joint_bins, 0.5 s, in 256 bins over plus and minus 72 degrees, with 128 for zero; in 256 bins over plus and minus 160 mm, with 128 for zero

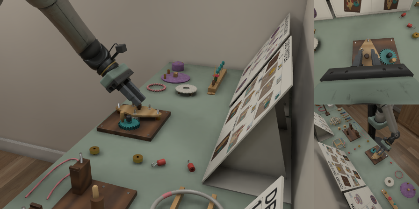R joints 56 41 38 106 88 -63 127, 488 -393 847, -1 -75 -67, -100 0 1, 25. Torso joints 413. Camera -370 -765 1260, 85 31 -42, 34 -94 0

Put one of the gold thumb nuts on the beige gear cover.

159 112 137 143 135 165 67 93 128
